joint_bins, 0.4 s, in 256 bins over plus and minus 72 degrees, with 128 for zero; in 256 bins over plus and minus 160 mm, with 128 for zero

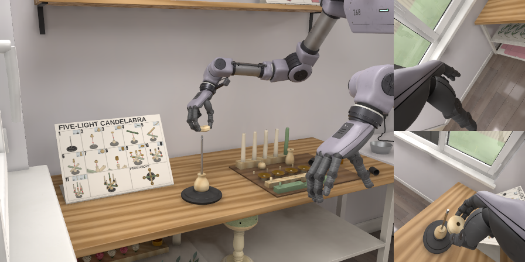R joints 4 35 91 63 -69 -23, 464 -386 259, -15 23 -96, 90 43 -4, 40, tips 15 20 124, 23 75 125, 5 75 125, -12 43 56, -28 40 51. L joints -22 10 132 0 -82 0, 318 326 304, -15 17 -97, -99 4 16, 96, tips 15 12 123, 26 -105 124, 5 -106 125, -16 -106 122, -40 -102 103. Torso joints 790. Base. Camera 735 995 618, -17 -95 -26, -98 17 0

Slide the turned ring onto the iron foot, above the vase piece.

132 124 128 123 124 129 68 128 123 130 128 130 128 128 130 128 128 128 128 128 128 128 128 128 128 128 128 128 255 128 128 128 128 128 128 128 128 128 128 128 128 128 128 128 128 128 128 128
